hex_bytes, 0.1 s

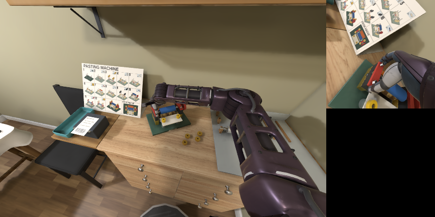R -47 422 441, 0 100 0, -33 0 94, 71, tips 13 -2 105, 20 81 105, 5 81 105, -8 33 51, -18 33 46. Base. Camera 525, 0 68 73, 100 0 0

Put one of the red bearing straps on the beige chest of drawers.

8008017C18008008004DC800800800800800800800800800800800800800800800800800800
